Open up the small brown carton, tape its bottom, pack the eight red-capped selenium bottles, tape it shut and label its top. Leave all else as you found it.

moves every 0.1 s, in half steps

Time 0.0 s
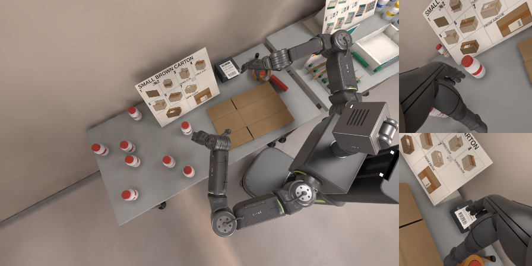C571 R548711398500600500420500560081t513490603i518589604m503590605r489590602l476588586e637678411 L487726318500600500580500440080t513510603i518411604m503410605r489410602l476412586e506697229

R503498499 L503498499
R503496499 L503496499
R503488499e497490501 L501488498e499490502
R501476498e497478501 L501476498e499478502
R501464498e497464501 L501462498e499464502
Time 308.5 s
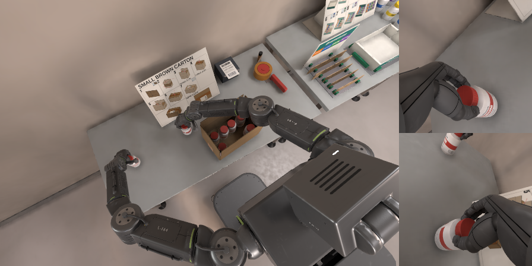C571 R459742342510600500401510503032t514520604i518561605m503566605r489562602l477562592e547669328 L386742299505599491547490412035t513486605i518439606m503436605r489442603l476441592e433657230

Rt501527490m501485496l500496500
Rt500523493i500484496m501486497r501495499 Lt502473492i499517496m501513497r500504499l500503500
Rr501495499 Lr501506498
Rt500524492i500485496m501488497
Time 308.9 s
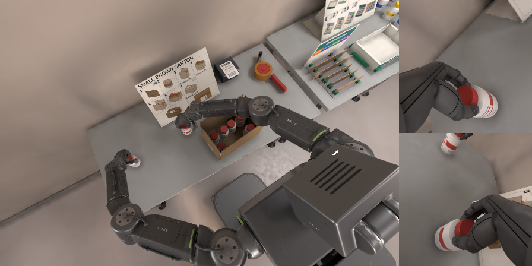C571 R459742342510600500401510503032t514518604i518560605m503565605r489560602l477558592e547669328 L386742299504600491547490412034t513484605i518440606m503436605r489444602l476444592e433657230

Lt503469489i499518494m500513496
Rt499525492i499488497 Lt502471491i499516495m500512497r500503499
Lt502469490i499517495
Lt501475493i499514496m501511497
R504484497 L503484499t501471491i499516496m501512497
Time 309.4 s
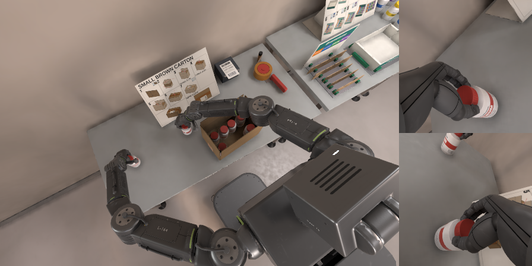C571 R459742342510600500401510503032t514518604i518560605m504565605r489560602l477558592e547669328 L386742299505600491547490412033t513485605i518440606m503437605r489444602l476444592e433657230

R504456497e510488515 L503456499t501473492i499514496m501511497
R504420497 L504420500t500477494i499512497m501510498r501502500
R505388498 L505388498t500478495e487432470
R505368498t500528490i499486496 L507368499t501476493i499514496e489426466
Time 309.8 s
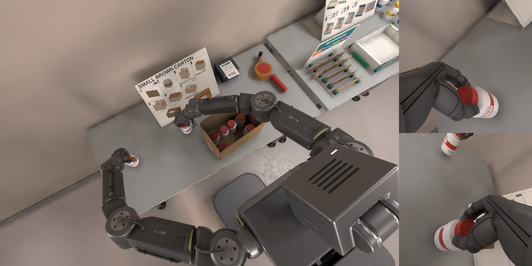C571 R459736342510599500401510503032t514518604i518560605m504565605r489560602l477558592e549665332 L386736299505599491547490412033t513485605i518440606m504437606r489444602l476444592e431651227

R505360498t500531488i499484495m500487496r501495499 L505358498t501474492i498515496m500511497r501504499e491426466
R512360500t501534486i499482494m500486496 L511360497t502471491i498516495
R522366498r501494498 L523364496
R533370498 L534370496t502470490i499517495m501512496
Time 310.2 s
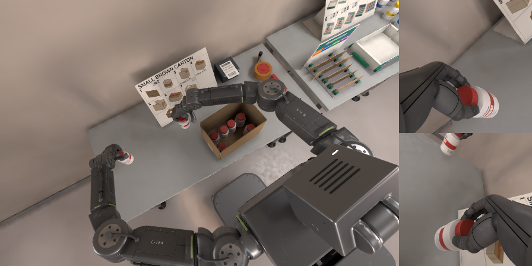C571 R460713342510600500401510503031t514519604i517560605m503565605r489560602l477558592e553655338 L387713299504600491547490412033t513484605i517440606m503437606r490444603l476444592e430640220

R540374497t500533487 L544372494r500504499
R545374497t500532488i500483495r501495499e537434529 L547372494
R545376497t499530489i500484496m501487497e538432526 L549374495
R538396498t499528490i500485496m501488497 L540394494t501471491m500511497
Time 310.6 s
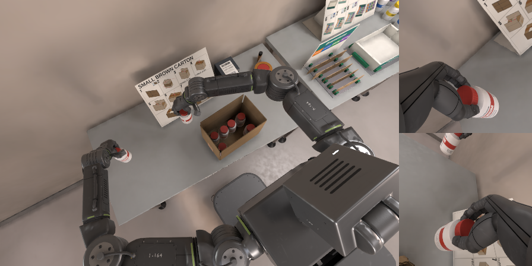C571 R465696342510600500401510503031t514518604i518560605m503565605r489560602l477558592e560645344 L393696298504600491547490412033t513484604i517440606m503437606r489444602l476444592e431633213

R527430496t499526491i499486496 L528430495
Rt499524492i499488497m500489497r500495499 L515462497t500473492i500516496
Rt499523493
R504494500i499489497 Lt500474493i500515496m501510497
